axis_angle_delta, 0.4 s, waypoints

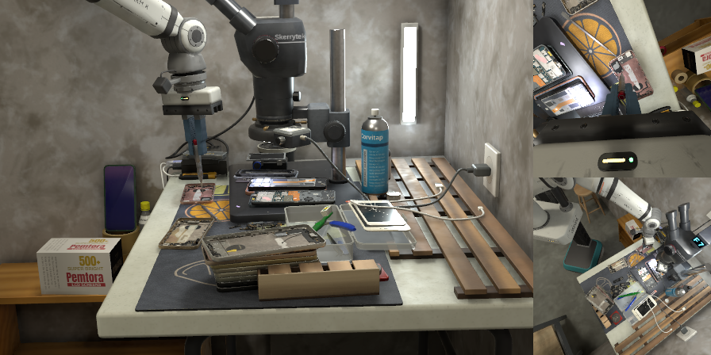R 59 719 107, 4 5 -100, -93 -36 -5, 10. Camera 1230 -196 450, -70 66 -27, 69 72 -4

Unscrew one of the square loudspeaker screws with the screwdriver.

position: 0.0 -0.1 -0.7; rotation: -0.01 -0.22 0.98 0.3; gripper: 0.1
